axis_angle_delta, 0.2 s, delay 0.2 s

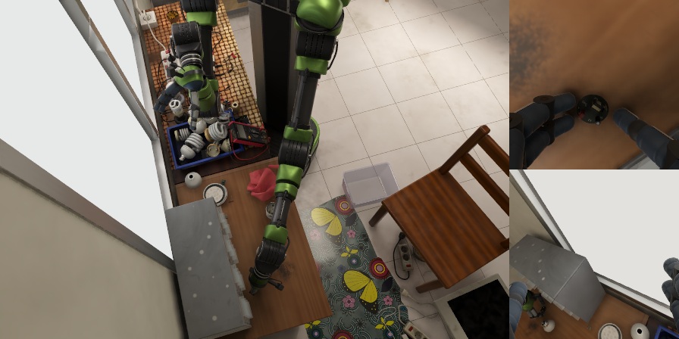R 528 -16 500, 86 1 -51, -12 -97 -21, 126, tips 0 -75 146, 12 74 147, -12 74 147. L 772 386 18, 0 0 -100, 100 -8 0, 36, tips 0 27 145, 12 -26 147, -12 -26 147. Camera 900 520 1443, -32 -24 -92, -49 87 -6

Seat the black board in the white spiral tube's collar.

right position: 0.0 0.0 0.0; middle: 0.0 0.0 0.0
left position: -0.1 0.0 0.0; gripper: 2.2; thumb: 0.0 -0.8 0.0; index: 0.0 0.8 0.0; middle: 0.0 0.8 0.0
